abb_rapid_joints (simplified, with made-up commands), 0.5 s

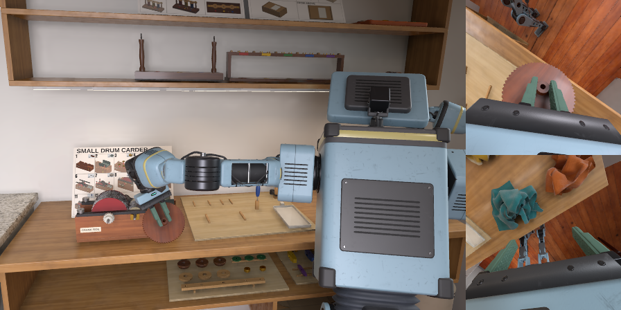R joints 138 49 -85 120 -64 102 -106, 381 -204 279, 0 0 -100, 0 -100 0, 110. L joints 103 136 -91 88 116 -95 -12, 35 678 113, 8 -36 -93, -59 73 -34, 24. Torso joints 432. Base. Camera -1175 292 654, 96 12 -24, 13 -99 2
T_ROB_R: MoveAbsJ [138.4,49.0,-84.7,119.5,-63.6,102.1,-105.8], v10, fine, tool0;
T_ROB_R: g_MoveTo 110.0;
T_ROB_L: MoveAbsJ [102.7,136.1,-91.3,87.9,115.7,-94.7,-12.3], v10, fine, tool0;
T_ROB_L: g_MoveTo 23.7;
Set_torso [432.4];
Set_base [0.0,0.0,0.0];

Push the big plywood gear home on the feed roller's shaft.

T_ROB_R: MoveAbsJ [138.4,49.0,-84.7,119.5,-63.7,102.2,-105.9], v10, fine, tool0;
T_ROB_L: MoveAbsJ [121.7,136.9,-93.5,62.9,119.3,-90.2,-45.8], v200, fine, tool0;
T_ROB_L: g_MoveTo 1.4;
